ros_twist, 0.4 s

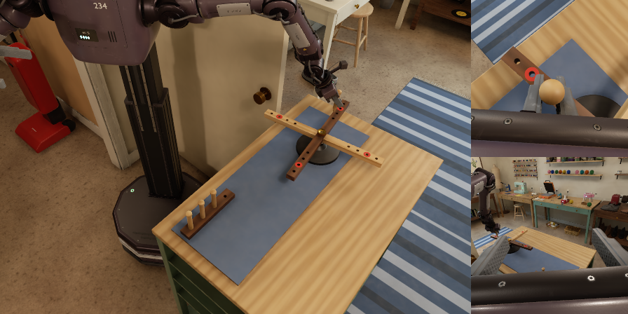R 444 -55 591, -3 100 -7, 100 3 5, 110. L -79 786 145, -10 58 -80, 99 17 0, 15. Base. Camera 1090 529 1087, -66 -8 -74, -12 99 0

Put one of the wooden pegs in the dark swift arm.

right_twist: {linear: {x: 0.000, y: 0.000, z: 0.000}, angular: {x: 0.00, y: 0.00, z: 0.00}}
right_gripper: {position: 0.110}
left_twist: {linear: {x: -0.055, y: 0.048, z: -0.008}, angular: {x: 0.00, y: 0.00, z: 0.00}}
left_gripper: {position: 0.000}
cmd_vel: {linear: {x: 0.000, y: 0.000}, angular: {z: 0.000}}
